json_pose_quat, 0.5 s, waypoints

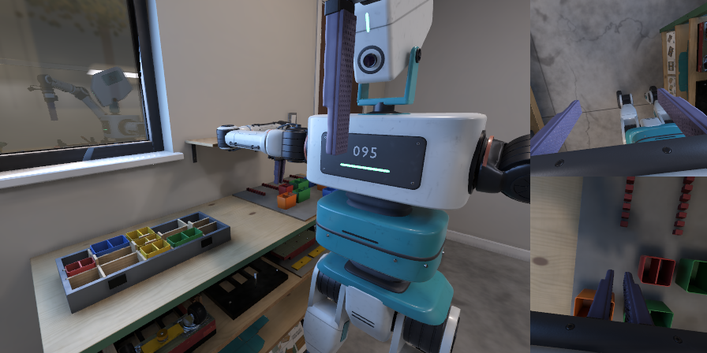R -235 -565 108, 1 -12 -99, -100 1 -1, 17. L 414 150 413, 0 0 -100, 0 -100 0, 128. Base. Camera 633 196 443, -69 -68 -26, -70 72 -2
{"right": {"position": [-0.235, -0.565, 0.108], "rotation": [0.040, 0.703, -0.708, 0.044], "gripper": 0.017}, "left": {"position": [0.414, 0.150, 0.413], "rotation": [0.001, 1.000, 0.001, -0.001], "gripper": 0.128}, "base": [0.000, 0.000, 0.000]}

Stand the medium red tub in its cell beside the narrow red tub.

{"right": {"position": [-0.309, -0.573, 0.095], "rotation": [0.048, 0.703, -0.708, 0.049]}, "left": {"rotation": [0.000, 1.000, 0.000, 0.000]}}
